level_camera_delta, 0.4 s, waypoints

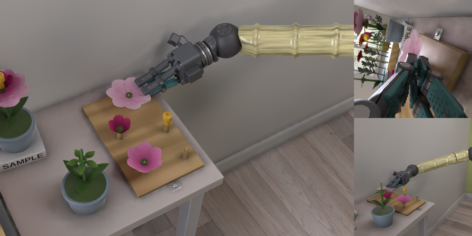R -8 910 838, -83 24 -51, 21 97 12, 3. Camera 951, 6 77 63, 100 -7 0

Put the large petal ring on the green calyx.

R500493500500500500497
